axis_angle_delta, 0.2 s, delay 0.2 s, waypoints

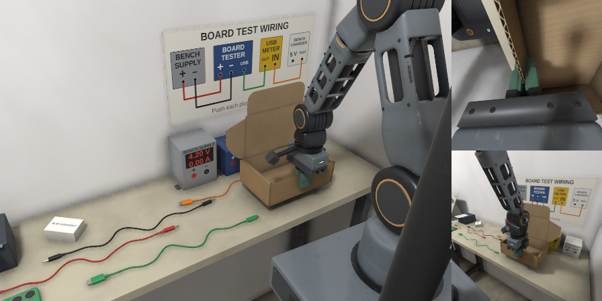R 386 -34 68, 1 0 -100, 100 9 1, 3. Base. Camera -222 485 623, 77 -37 -51, -43 -90 0

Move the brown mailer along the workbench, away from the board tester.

position: -0.6 8.0 1.0; rotation: 0.76 -0.14 -0.64 0.2; gripper: 0.3
base: 0.0 0.0 0.0
